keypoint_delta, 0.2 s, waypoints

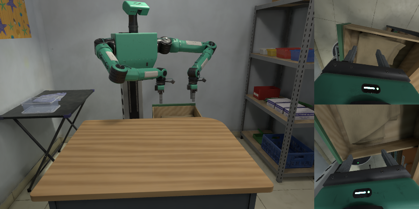R 21 488 1552, 0 100 0, -1 0 -100, 90. L 270 503 1615, 0 100 0, 4 0 -100, 61. Base. Camera 1347, -1 32 95, 100 2 0

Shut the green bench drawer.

R489488490506500505495500494 L498501518503496489503505480 B500500500
